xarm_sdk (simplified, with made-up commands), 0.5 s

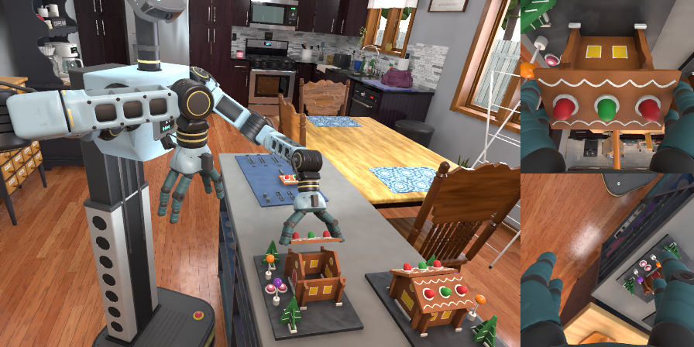R 332 -292 290, 0 0 -100, 36 93 0, 112, tips 19 -66 131, 19 66 131, -19 66 131, -19 -66 131. L 588 -107 124, 25 -50 -83, 89 46 -1, 112, tips 18 77 124, 19 -78 123, -19 -78 123, -19 77 124. Base. Camera 611 -831 653, -22 87 -43, 96 28 8
right.set_servo_cartesian([331.6, -291.6, 289.7, -179.9, -0.1, 159.1])
right.set_gripper_position(850)
right.move_thumb(18.6, -65.9, 131.1)
right.move_index(18.6, 65.8, 131.2)
right.move_middle(-18.6, 65.8, 131.2)
right.move_ring(-18.6, -65.8, 131.2)
left.set_servo_cartesian([588.3, -106.7, 124.1, -179.5, 34.2, 117.7])
left.set_gripper_position(850)
left.move_thumb(18.4, 77.0, 123.8)
left.move_index(18.6, -77.7, 123.5)
left.move_middle(-18.6, -77.8, 123.5)
left.move_ring(-18.6, 77.0, 123.9)
base.move(0.0, 0.0, 0.0)

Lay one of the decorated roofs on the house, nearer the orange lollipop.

right.set_servo_cartesian([331.6, -291.0, 289.8, -179.9, -0.2, 159.1])
right.move_index(18.6, 65.7, 131.2)
right.move_middle(-18.6, 65.7, 131.2)
right.move_ring(-18.6, -65.7, 131.2)
left.set_servo_cartesian([589.9, -109.2, 124.3, -179.7, 34.9, 117.7])
left.move_thumb(18.4, 64.3, 129.0)
left.move_index(18.6, -56.3, 131.5)
left.move_middle(-18.6, -55.8, 131.7)
left.move_ring(-18.6, 56.1, 131.5)
base.move(0.1, -0.2, 0.0)
